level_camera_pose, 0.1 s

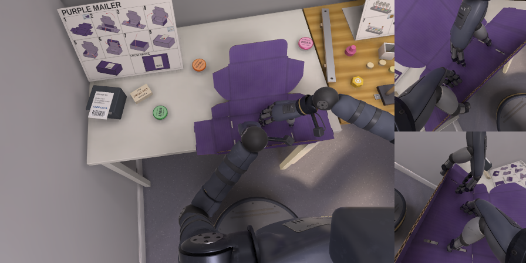R 226 936 362, -2 100 2, -100 -2 7, 93, tips 15 -7 125, 21 101 125, 4 101 125, -12 102 122, -27 100 105. L 124 912 283, -2 97 -22, -9 -23 -97, 56, tips 16 -13 124, 21 -84 125, 4 -84 125, -12 -84 122, -27 -83 111. Base. Camera 1772, -8 94 34, 100 8 0
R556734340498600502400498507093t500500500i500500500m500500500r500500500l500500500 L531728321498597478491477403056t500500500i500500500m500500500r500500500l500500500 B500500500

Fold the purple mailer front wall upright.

R557737340500600500400500506095t500499500m502505501l500502500 L531732321498597477491477403052t501496501m499499500l499497498
